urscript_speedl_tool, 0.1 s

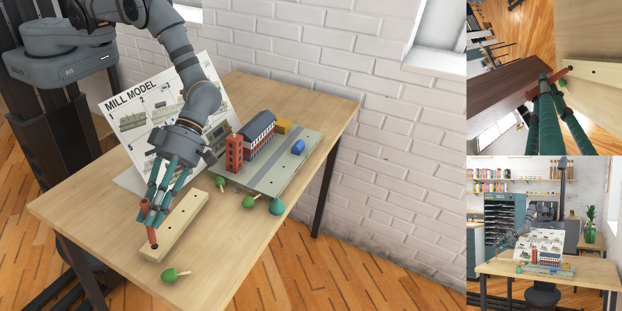R -177 533 469, -35 58 -74, -24 71 67, 23. Base. Camera 650, 0 61 79, 100 0 0

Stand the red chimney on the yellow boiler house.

speedl(in_tool([0.009, -0.046, -0.121, 0.05, -0.09, -0.07]), a=5)
rq_move(225)
set_base([0.000, 0.000, 0.00])
